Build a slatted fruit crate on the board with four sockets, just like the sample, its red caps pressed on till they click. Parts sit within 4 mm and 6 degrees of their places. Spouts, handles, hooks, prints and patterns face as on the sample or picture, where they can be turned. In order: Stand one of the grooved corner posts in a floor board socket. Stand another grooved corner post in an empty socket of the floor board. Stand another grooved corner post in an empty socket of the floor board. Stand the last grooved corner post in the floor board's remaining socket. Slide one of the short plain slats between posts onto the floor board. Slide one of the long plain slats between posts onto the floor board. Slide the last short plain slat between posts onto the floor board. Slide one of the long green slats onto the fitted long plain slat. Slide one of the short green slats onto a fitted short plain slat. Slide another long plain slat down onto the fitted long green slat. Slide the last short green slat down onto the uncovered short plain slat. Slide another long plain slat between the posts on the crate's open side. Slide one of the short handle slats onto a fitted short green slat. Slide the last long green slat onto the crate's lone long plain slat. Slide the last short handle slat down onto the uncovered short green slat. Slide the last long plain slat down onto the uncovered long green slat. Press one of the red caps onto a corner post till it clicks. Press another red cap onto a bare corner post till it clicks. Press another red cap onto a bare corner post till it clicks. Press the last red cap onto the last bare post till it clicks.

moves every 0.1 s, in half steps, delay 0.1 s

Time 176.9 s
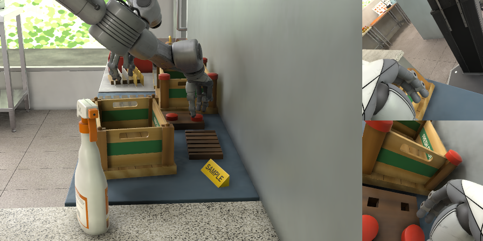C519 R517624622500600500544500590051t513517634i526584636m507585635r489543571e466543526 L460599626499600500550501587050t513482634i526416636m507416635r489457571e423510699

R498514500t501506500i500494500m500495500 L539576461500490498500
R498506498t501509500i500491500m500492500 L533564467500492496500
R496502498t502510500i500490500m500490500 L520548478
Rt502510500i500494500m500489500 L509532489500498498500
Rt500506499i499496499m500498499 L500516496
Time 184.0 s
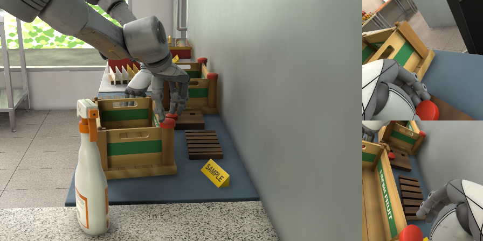C519 R497595535500600500553500585050t513518634i526583635m507585635r489543568e443510443 L467627619500600501544500590033t514475635i526426636m507425636r489457571e425530683

R552504522500470500500t500499500i500501500m500499500 Lt504467488i497513495m499514494r500500497
R562514525498466500500m500501500r500500501 Lt506454480i497520493m499520491
R562516527498466500500 L498490502t505457481i497521493r500500497
R558514525500468500500 L498476502t505457481i497523492m500522491r500500497
R547512520500474500500 L496456500t505458481r500500497
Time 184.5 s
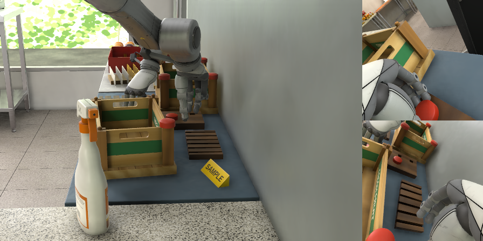C519 R512598540500600500527500596050t513518634i526584635m507584635r489543571e462502457 L467626619500600501544499590030t515472634i526426635m506425635r489457567e426529684

R531508515500480500500 L494434496t505458481r500500497
R513504509500488500500 L495414486t505458481r500499497
L494400471t505458481r500499497e521434516
L490406451500502500500t505458481
L488422429500504500500t505458481r500499498
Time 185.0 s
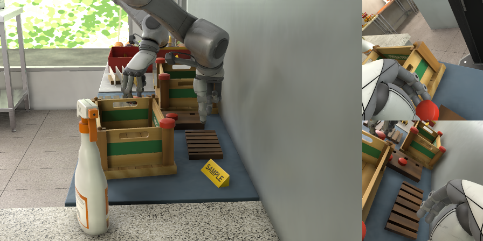C519 R518599543500600500515500599050t513517634i526584635m507584635r489543571e465504463 L467606615501600501544499590030t515472634i527426635m507425635r489456562e430514689

L485448410500504502500t505458481
L484470398500504502500t505458481r500499499
R498498502 L483486392498504502500t505458481r499498499
L483490390498504500500t505458481
L481490390498504500500t505458481
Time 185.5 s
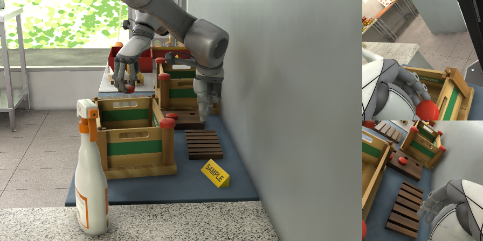C519 R519600543500600500515500599050t513517634i526584635m507584635r489543571e465504463 L463596590500600501547499588030t515472634i527426635m507425635r489454560e440511674

L483488390498504500500t505458481
L483488392500504500500t505458481
L483488392500504498500t505458481
L481490392498504498500t505458481
L483490392498504498500t505458481
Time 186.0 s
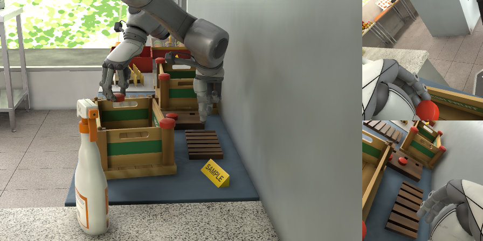C519 R519600543500600500515500599050t513517634i526584635m507584635r489543571e465504463 L460594563500600502550499587030t515472634i527426635m507425635r488453560e447511656

L483488392498504500500t505458481
L483488392498504500500t505458481
L484490400498504498500t505458481
L485490416t505458481
L489498441500502498500t505458481
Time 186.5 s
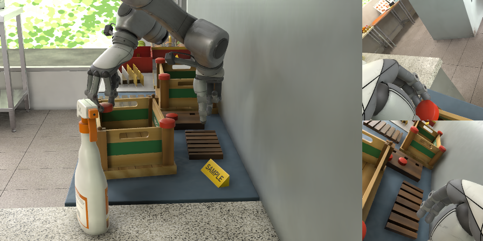C519 R519600543500600500515500599050t513517634i526584635m507584635r489543571e466504463 L456591532500600501554499584030t515472634i527426635m507425635r488453560e450512626

L493512469t505458481
L495516490498500500500t505458481
Lt505458481
L498500502t505458481
Lt505458481
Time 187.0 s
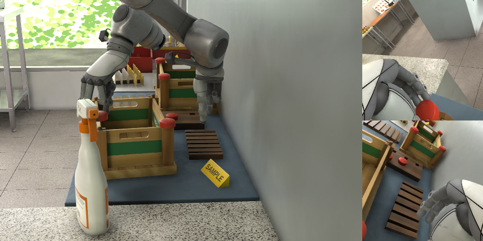C519 R519600543500600500515500599050t513517634i526584635m507584635r489543571e466504463 L455594526500600501554499584030t515472634i527426635m507425635r488453560e448514621

Lt505458481
Lt505458481
L496500502t505458481
L496510502498502500500t505458481
L496522504t505458481
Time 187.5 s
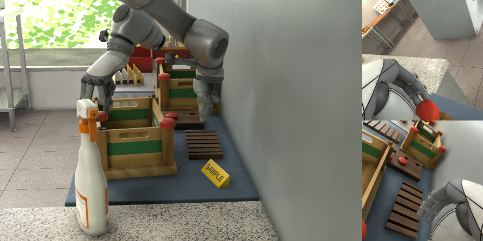C519 R518600543500600500515500599050t513517634i526584635m507584635r489543571e466504463 L455594526500600501554500584030t515472634i527426635m507425635r488453560e448515621

L496524504498500500500t505458481
L496518502t505458481
L496514502t505458481
L498512502t505458481
L498514502t505458481
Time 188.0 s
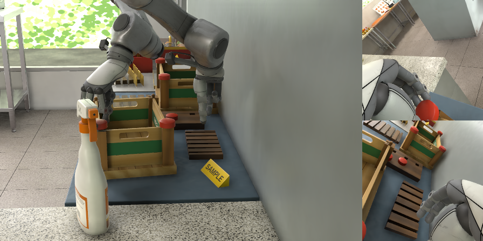C519 R519600543500600500515500599050t513517634i526584635m507584635r489543571e466504463 L455600526500600499555501584030t515472634i527426635m507425635r488453560e446519621

L498516502t505458481
L498518502t505458481
L498524502t505458481
L498528502t505457481
L498530502t505457481i496522493
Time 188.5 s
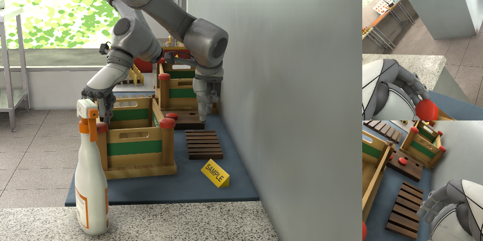C519 R518599543500600500515500599050t513517634i526584635m507584635r489543571e466504463 L455602526500600499554501584029t515472633i527427635m507425635r488453560e445521620

L498528502t505458482
Lt505458481
Lt505458481
Lt505458481
L498524504t503467489i498516496m499516495
L498512504t501488498i499505499m500506499
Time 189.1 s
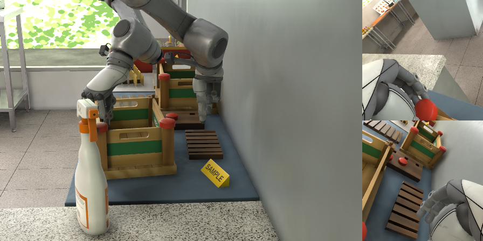C519 R518599543500600500515500599050t513517634i526584635m507584635r489543571e466504463 L455602526500600499554501584029t515472633i526428634m507426634r488453560e445521619

L498500502t500500501i499500500m500500501
L498498502t500500499i499499500m500499500
Lt500499500
Lt500499499i500500499m500499499
L496496504t500501500i500498500m500498500
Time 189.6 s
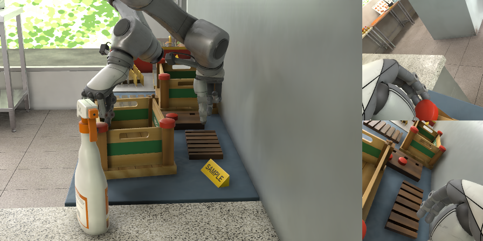C519 R519600543500600500515500599050t513517634i526584635m507584635r489543571e466504463 L455602526500600500554500584034t514475633i526426635m507424634r488453560e446520620

L496480502t499506500i500493500m500493500r500501503
R496498504 L498462504t499507501i500491501m500491501r501503507
R493492513 L497456516t499505501i500494501m500494501r501503507
R487486531 L495458534m500499500r500502507
R481490557 L495470564t500501500i499499500m499500500
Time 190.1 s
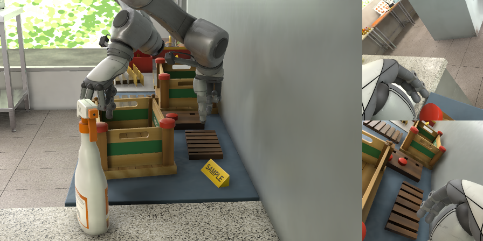C519 R518599544500600500515500599050t513517634i526584635m507584635r489543571e466503464 L454595528500600499554500584050t513482634i526416636m507415635r489456567e449514625

R475502580498502498500 L494480592m500501500r500500503
R472512596 L493490610500498500500
R470516600 L493494614
R468520598500502500500e517546556 L491498614
R468520596e515548559 L491498612502498502500
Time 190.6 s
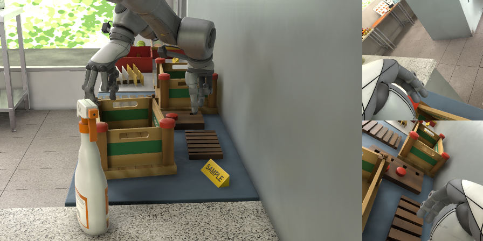C519 R513600564500600499516501599051t513517634i526584635m507584635r489543571e470509472 L454591550501600499554500584050t513483634i525416636m507416635r489456571e449510646

R470520596e511554563 L493496612
R470520598e507558567 L493496614
R468520600502502498500e506554571 L493498614500498502500
R470520598 L493498614
R470520598500502498500 L493498614502498500500
